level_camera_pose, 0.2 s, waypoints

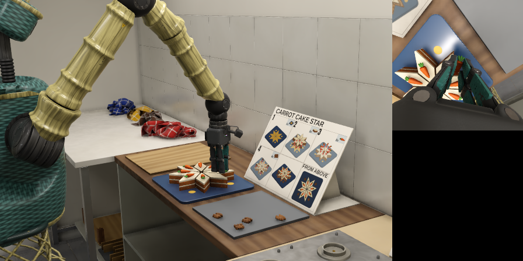R 63 580 1738, 1 100 0, -52 0 -86, 15. Base. Camera 677, -1 25 97, 100 4 0
R516645684501600500448500414015 B500500500

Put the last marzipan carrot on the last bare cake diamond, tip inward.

R513645692501600500438500421012
